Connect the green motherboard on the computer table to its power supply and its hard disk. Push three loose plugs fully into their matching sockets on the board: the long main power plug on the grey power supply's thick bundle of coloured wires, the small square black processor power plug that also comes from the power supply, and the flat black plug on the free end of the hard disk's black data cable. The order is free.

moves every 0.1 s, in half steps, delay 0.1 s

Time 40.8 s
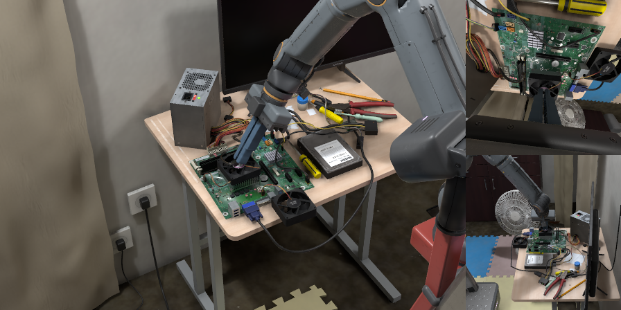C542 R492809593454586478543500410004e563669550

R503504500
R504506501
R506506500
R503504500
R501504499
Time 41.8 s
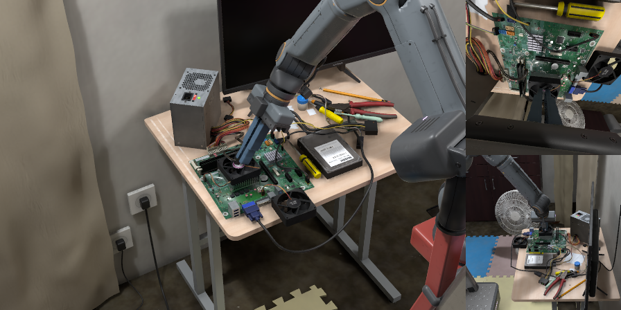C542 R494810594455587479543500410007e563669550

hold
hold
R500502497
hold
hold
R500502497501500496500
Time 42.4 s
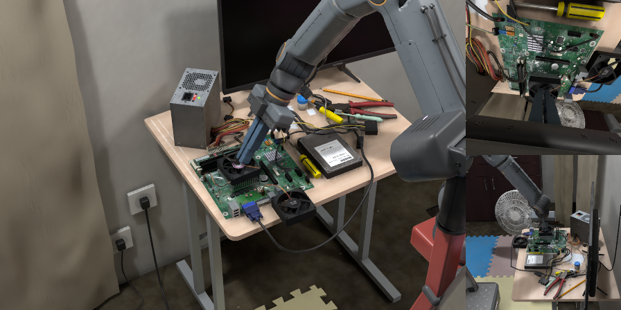C542 R494810594454586478543500410004e563669551

R500500497504500490500
R499500496507500484500
R499500496510500479500
R499498496513500476500
R500498497514500474500
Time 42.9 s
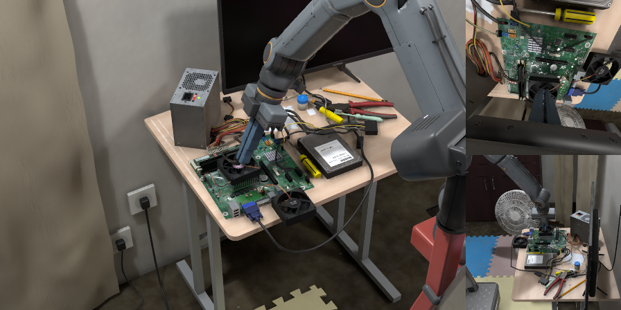C542 R494809594467593484543499410004e561667547

R500498497514500472500
R501500499513500473500
R503502500513500473500
R501504501513500473500
R500506503510500479500
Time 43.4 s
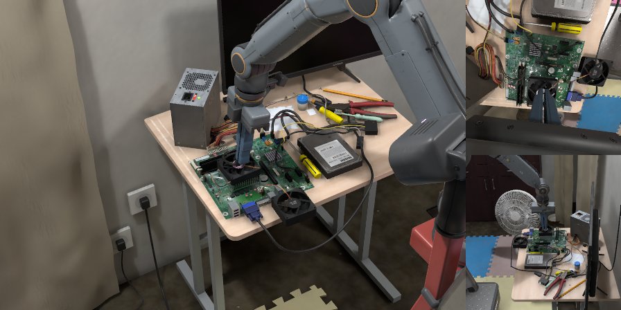C542 R494809593494600497543500410004e554668540

R503508503507500487500
R503510503503500494500
hold
R503512500
hold
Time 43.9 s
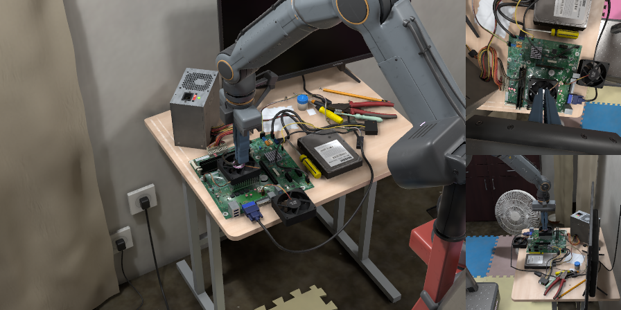C542 R494809594499600500543500410004e552669540

hold
R499502499
hold
hold
hold
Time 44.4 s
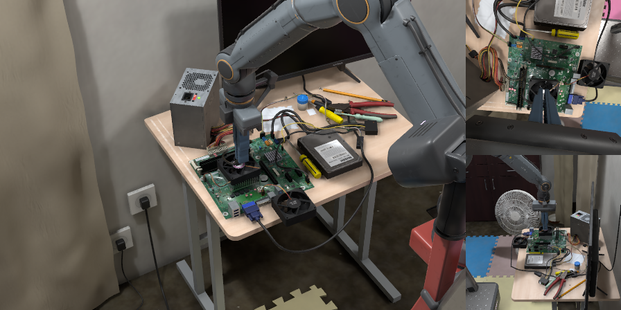C542 R494809594500600500543500410004e551669540

R499500496
hold
hold
hold
hold
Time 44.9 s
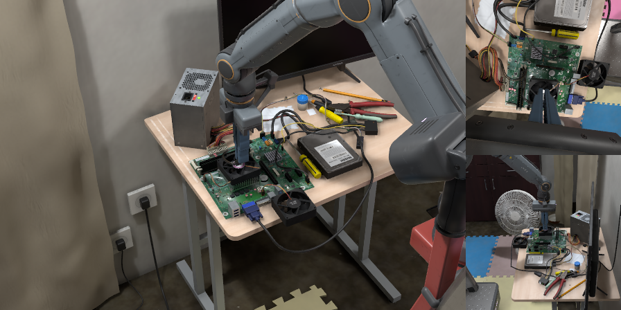C542 R494808594500600500543500410004e551669540

R499502499500500500510
R499502499500500500505
hold
hold
hold
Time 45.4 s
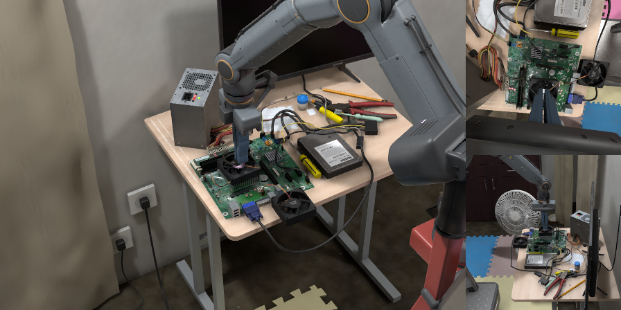C542 R494808594500600500543500410008e551669540

hold
hold
R501502499500500500497
hold
R500502497501500499504
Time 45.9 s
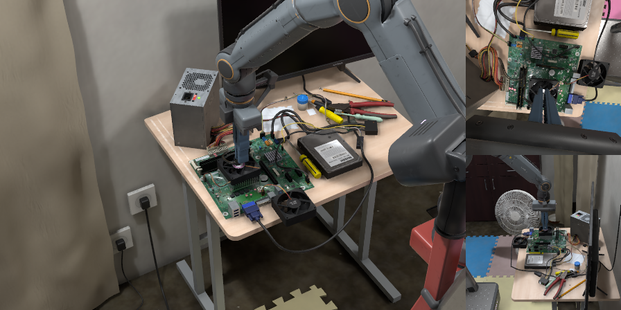C542 R494808594500600500543500410004e552669540

hold
R499502499500500500500
hold
hold
R500502497
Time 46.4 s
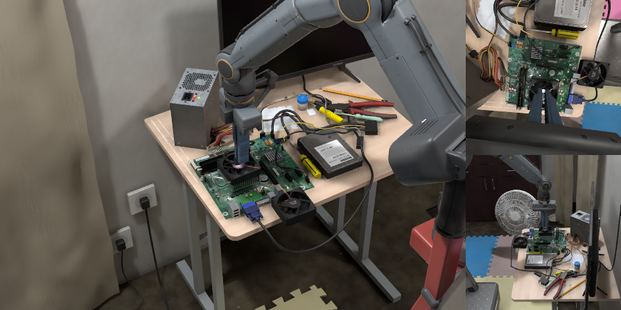C542 R494808594500600500543500410007e551669540

R500504497501500499500
R501510496503500494500
R501510496506500489500
R501508496507500482500
R501508496508500477500
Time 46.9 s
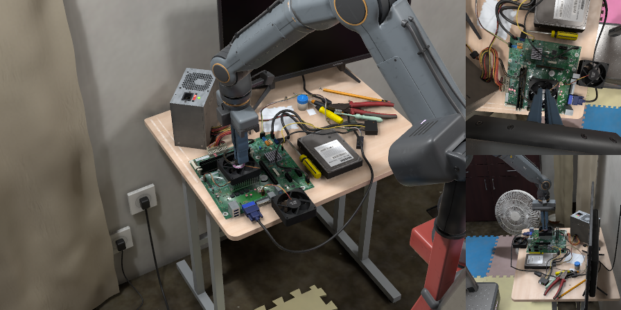C542 R494808594507600504543501410007e549670539

R501508496510500476500
R501508496511500477500
R501508496510500479500
R501508496508500477500
R501508496508500477500
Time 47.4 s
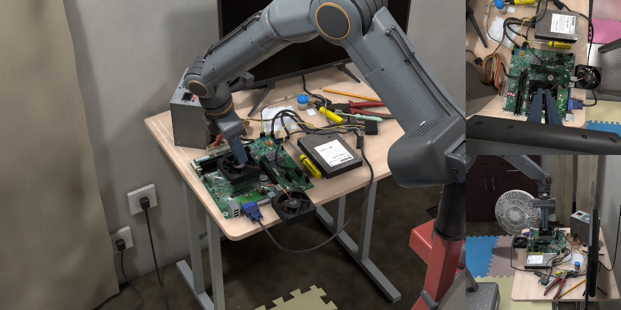C542 R494808594526596513543501410007e542674537

R501508496507500482500
R501510496504500487500
R501510496503500491500
hold
hold
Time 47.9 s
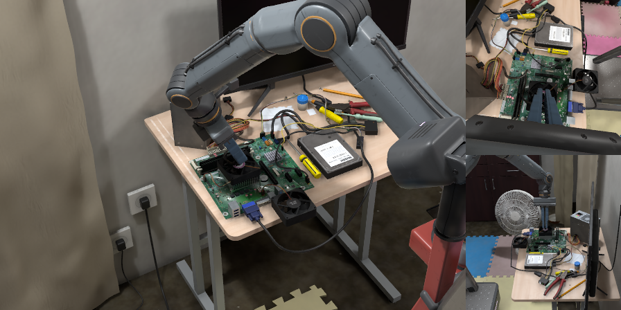C542 R493807594538590519543501410007e536679536

hold
R500510497500500497500
R500510497503500491500
R500508497506500486500
R499508496508500480500
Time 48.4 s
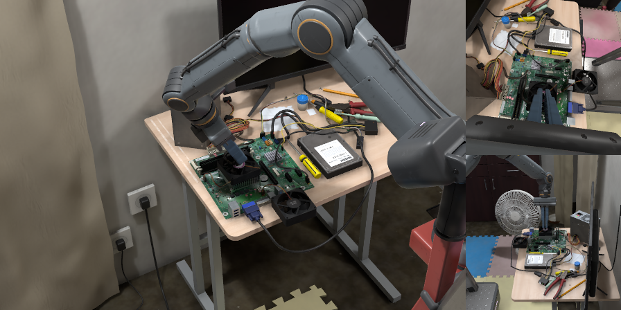C542 R493807594543588521543501410007e533681536

R499508496508500477500
R499508496508500477500
R499508496510500479500
R499508496510500479500
R499508496510500479500
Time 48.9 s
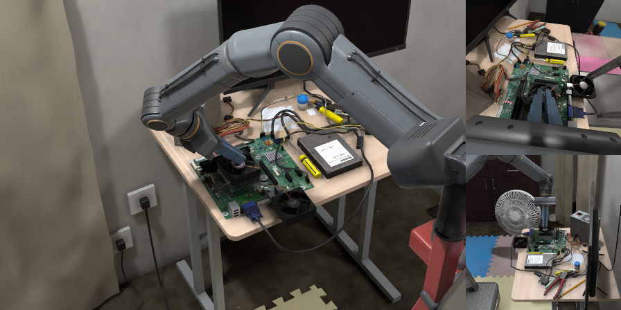C542 R493807594559575529543501410007e525689535

R499508496508500477500
R499508496508500477500
R500508497508500480500
R500510497506500486500
R500510497503500491500
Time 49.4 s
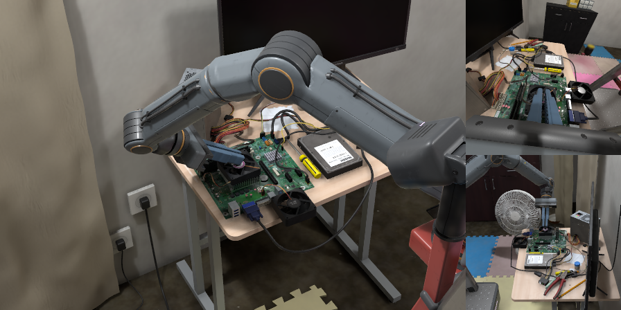C542 R493806593574557536543500410007e516703533

hold
R500510497500500500500
hold
hold
R500510497499500501493
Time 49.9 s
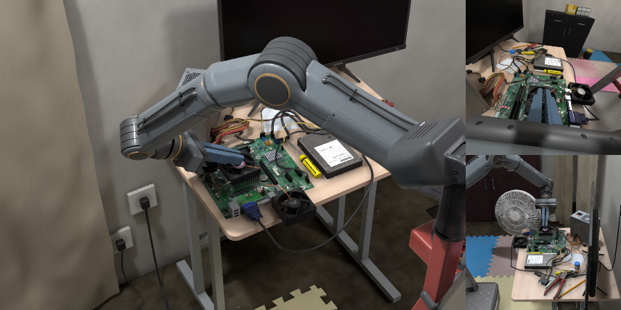C542 R492806593575555537543501410007e515704533

hold
hold
hold
hold
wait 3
R501506499496500507500
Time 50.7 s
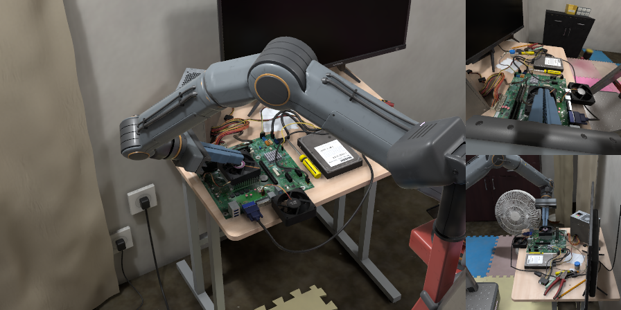C542 R492806593575555537543501410004e515704533

R503500497492500514500
R504492496489500523500
R506486497486500528500
R510488496485500533500
R513496493485500533500
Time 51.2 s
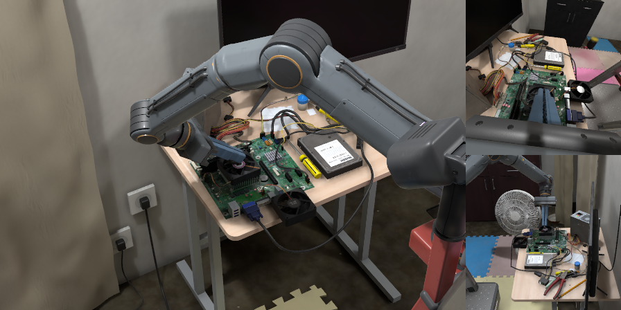C542 R493804593565569532544500410004e522693533

R514498491486500531500
R516500493486500531500
R517500491485500533500
R517500491485500533500
R517500491483500531500
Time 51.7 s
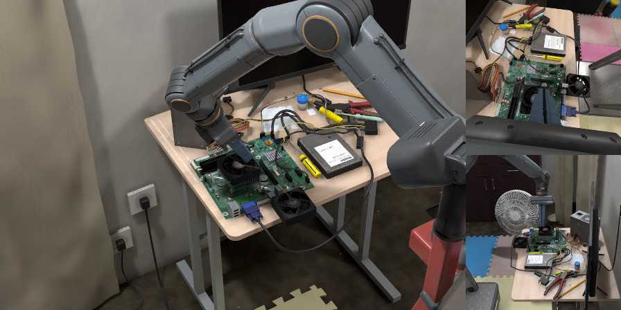C542 R498803591538590519544501410004e541672533

R517502491483500531500
R515504490485500533500
R514504489486500531500
R513506487486500531500
R513508487485500533500
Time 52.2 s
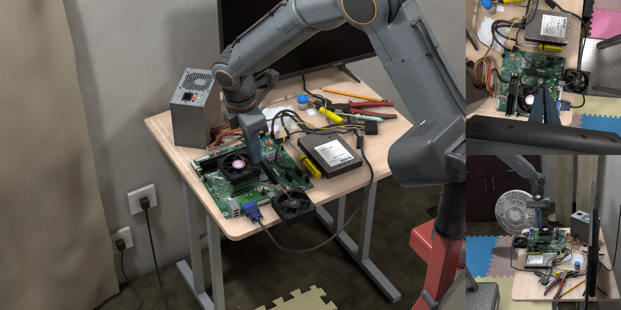C542 R503804589512599506543500410004e554664534

R513510487483500531500
R511512486485500530500
R511516486486500531500
R510518487486500531500
R504524490486500531500
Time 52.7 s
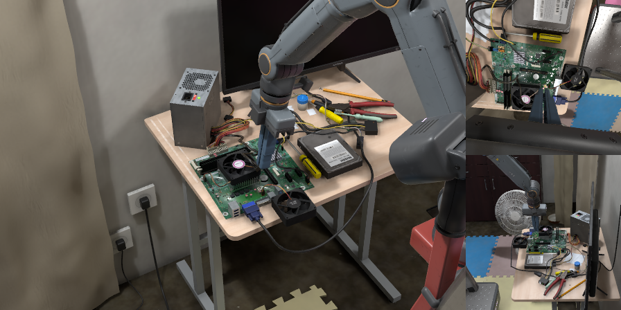C542 R507808586479597490543500410004e566661539

R501530493487500530500
R500534497489500526500
R497534497490500524500
R496532499492500520500
R496528499493500516500
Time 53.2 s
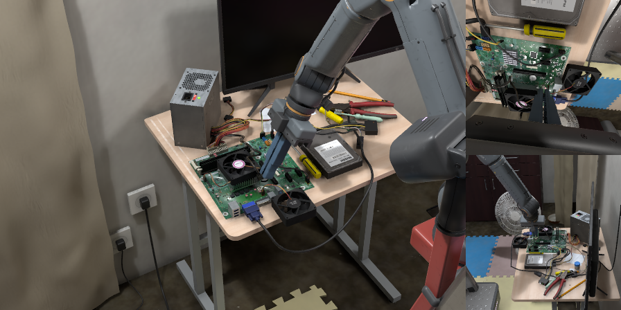C542 R508816585456587479543500410004e568667550

R497522497496498510500
R497514497500500506500
hold
hold
R499504496
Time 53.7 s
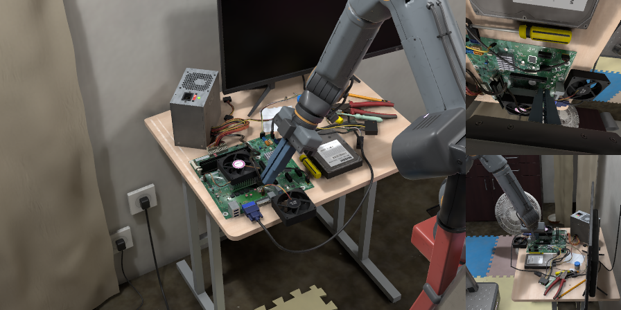C542 R507819586450583477543501410004e567669554

hold
hold
hold
R500506500
R500510497
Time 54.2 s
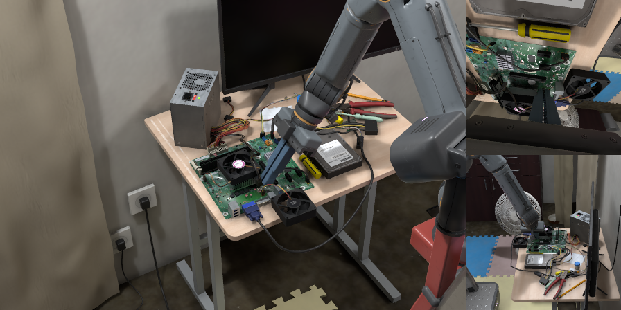C542 R507819585450584477543501410004e568670554

R500512497
R499514499
R499514499
R499514496
R499516496
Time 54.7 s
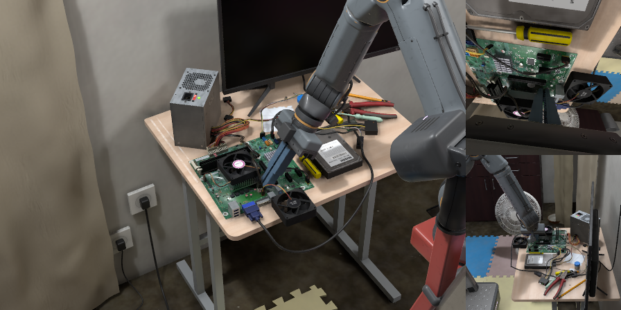C542 R507822585450583477543500410004e567671556

R497520494
R496522496500500497500
R497524497
R497526497
hold
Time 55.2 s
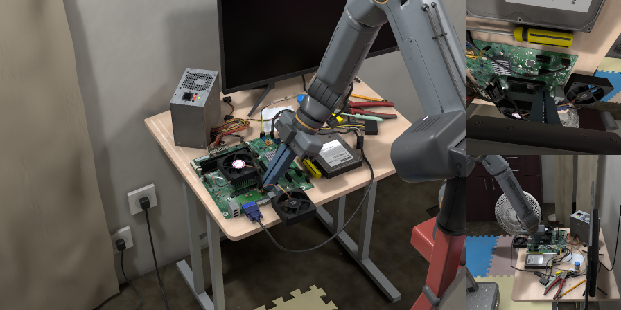C542 R507823585449582476543500410004e567673558

R496526496
hold
R496522496501500496500
hold
hold
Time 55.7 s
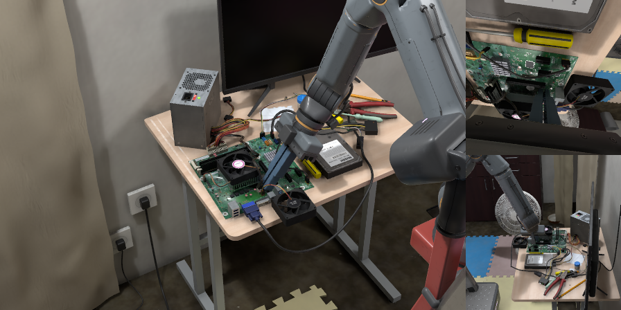C542 R507824585449583476543500410004e567673558

R496520496
R497518494503500494500
R497512494
R499508496503500494500
R499508496503500494500
hold
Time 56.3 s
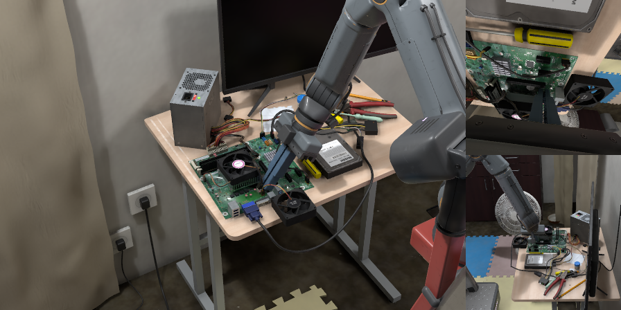C542 R508824585451584477543500410004e566672557

R497508494
hold
hold
R499506496501500496500
R499506496503500491500
R499506496504500487500
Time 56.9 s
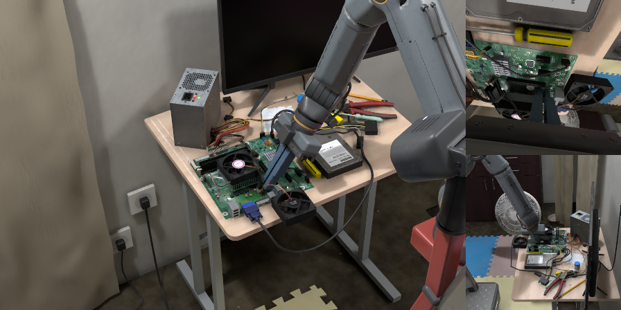C542 R507824585452584477543500410004e566672556

R499506496507500484500
R499506496508500483500
R499506496508500483500
R500506497506500486500
R499506499
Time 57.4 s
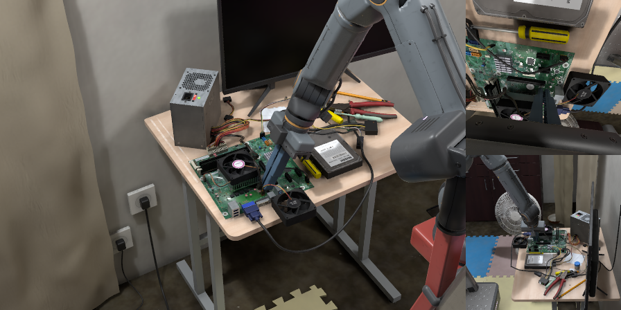C542 R508823585464592483543500410004e563669550

hold
R499508499501500499500
hold
hold
R499506499503502497500
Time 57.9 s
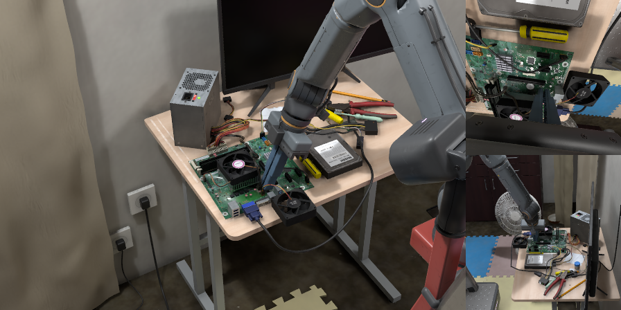C542 R508823585466592484543500410004e563669550

R499506499506502494500
R500506497508502491500
R500506497511502489500
R500506497511500486500
R500504497511500486500
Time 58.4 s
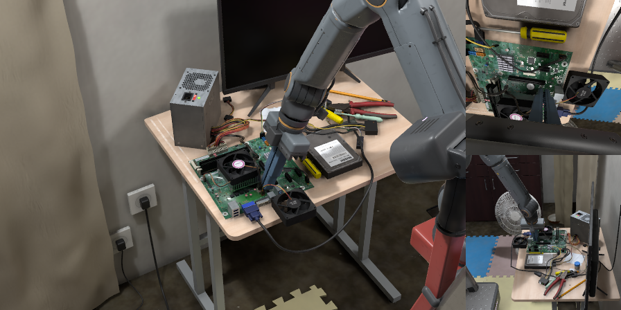C542 R508823586470595489542503409004e562667547

R500504497510502490500
hold
hold
hold
R501506499503498497500
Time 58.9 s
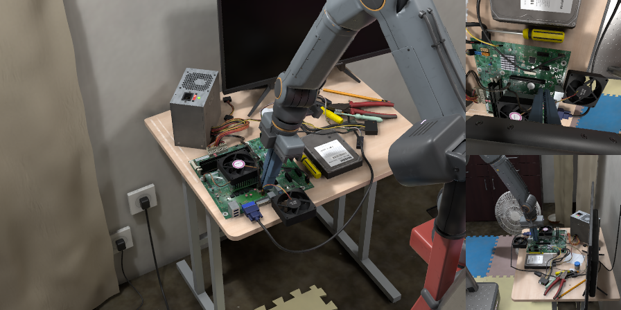C542 R508822586476597495541506409004e560666544

R501506499506500494500
R501506496508500491500
R501506496508500489500
R500504494510500487500
R499504496511500489500
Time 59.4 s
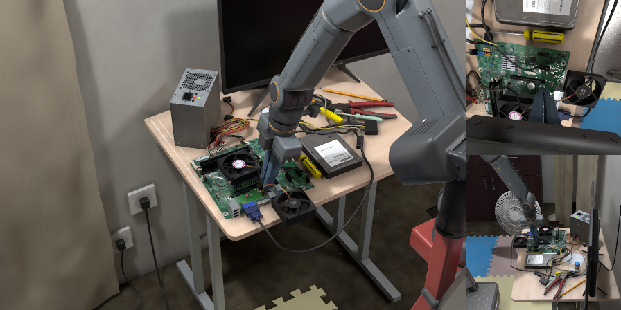C542 R508822586482598499542507409004e559666542

R499504496508500491500
hold
hold
hold
R499502499500500500500
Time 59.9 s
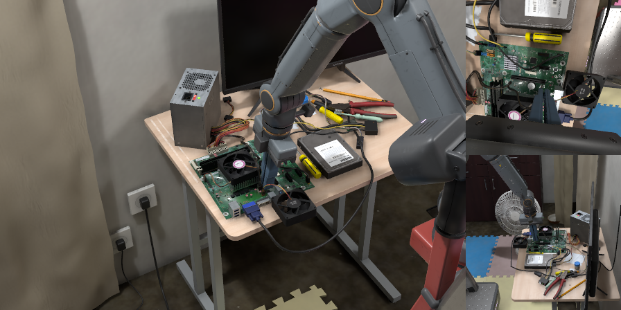C542 R508822586488599504542509410004e557665540

hold
hold
hold
R500502497500500500500
hold
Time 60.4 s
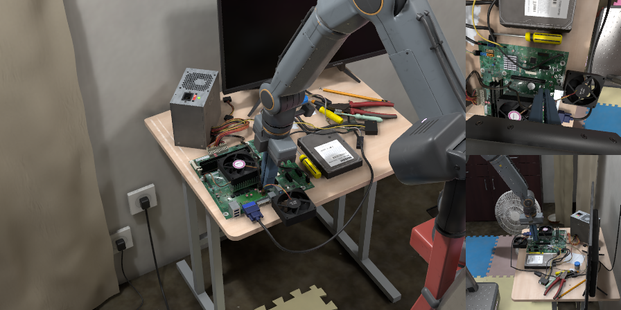C542 R508822586488599503542508409004e557665540

hold
hold
R499502499501500499510
R499502499501500499505
hold
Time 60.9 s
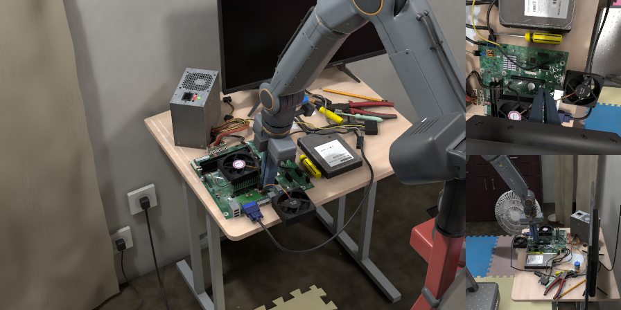C542 R508822586488599503541508409004e557665540

R499502499501500501500
hold
hold
R500500497
hold
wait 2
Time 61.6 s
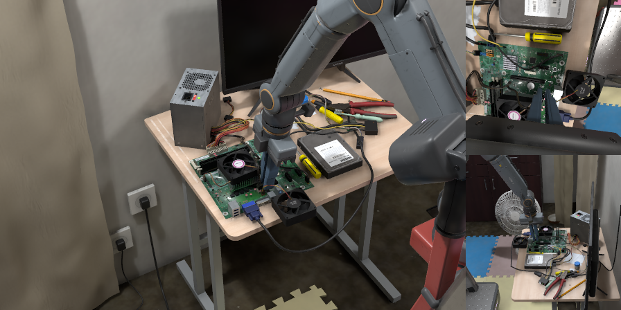C542 R508822586488599504541509409008e557665540

R501502499501498499500
R504500499503498500500
R508494500500498503500
R511484500496500507500
R511474503489500514500
R511468506486500520540
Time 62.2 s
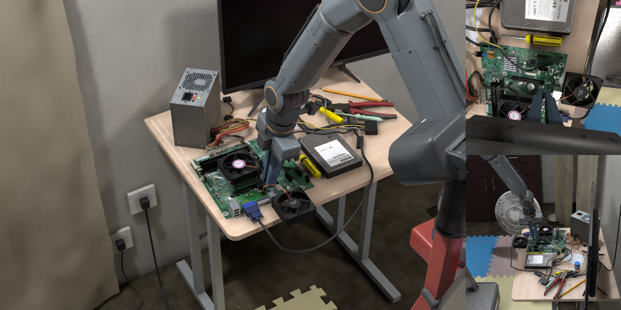C542 R510820586485599503542509410008e560664539

R510466510485504521540
R507464513483510523540
R503468511485512521540
R503470508486512520540
R500476503489508514530
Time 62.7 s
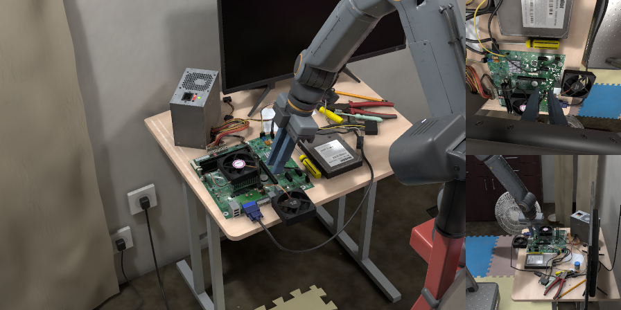C542 R512811589466593490535503406031e570661542

R497484500494504509500
R496492496499502504500
hold
hold
hold
